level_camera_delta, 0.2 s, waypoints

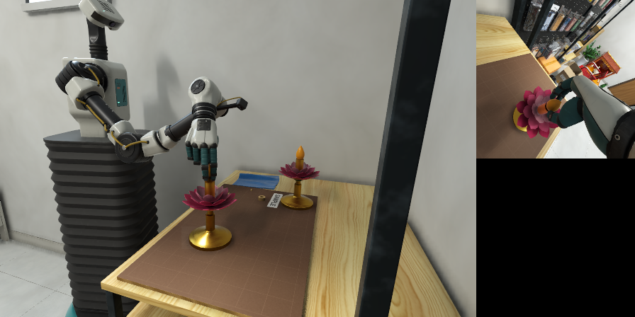R -70 209 639, 0 100 0, 6 0 -100, 24, tips 14 27 124, 24 66 126, 6 66 126, -10 43 56, -22 41 51. Base. Camera 407, 0 26 97, 100 -1 0

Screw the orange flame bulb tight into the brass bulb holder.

R500500500500449500510t500494500i500506500m500506500r500499501l500499501 B500500500
